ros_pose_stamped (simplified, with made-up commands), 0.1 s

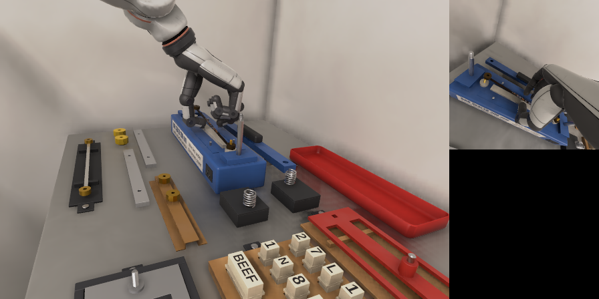R 679 43 64, 2 7 -100, 93 -37 -1, 11, tips 25 44 155, 25 90 157, 9 62 105, -14 57 94, -30 56 84. Base. Camera 270 -430 266, 64 67 -38, 73 -68 5
pose: {position: {x: 0.6787, y: 0.0430, z: 0.0642}, orientation: {x: -0.828, y: -0.560, z: -0.028, w: 0.022}}
gripper: {position: 0.0109}
thumb: {thumb_x: 0.0247, thumb_y: 0.0438, thumb_z: 0.1550}
index: {index_x: 0.0245, index_y: 0.0902, index_z: 0.1571}
middle: {middle_x: 0.0091, middle_y: 0.0618, middle_z: 0.1054}
ring: {ring_x: -0.0138, ring_y: 0.0568, ring_z: 0.0941}
little: {little_x: -0.0302, little_y: 0.0558, little_z: 0.0843}
base: {forward: 0.0000, left: 0.0000, turn_left: 0.000}

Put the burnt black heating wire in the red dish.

pose: {position: {x: 0.6786, y: 0.0429, z: 0.0637}, orientation: {x: -0.828, y: -0.560, z: -0.029, w: 0.022}}
gripper: {position: 0.0108}
thumb: {thumb_x: 0.0247, thumb_y: 0.0439, thumb_z: 0.1550}
index: {index_x: 0.0244, index_y: 0.0898, index_z: 0.1569}
middle: {middle_x: 0.0083, middle_y: 0.0621, middle_z: 0.1055}
ring: {ring_x: -0.0138, ring_y: 0.0568, ring_z: 0.0942}
little: {little_x: -0.0306, little_y: 0.0558, little_z: 0.0838}
base: {forward: -0.0002, left: 0.0000, turn_left: 0.000}
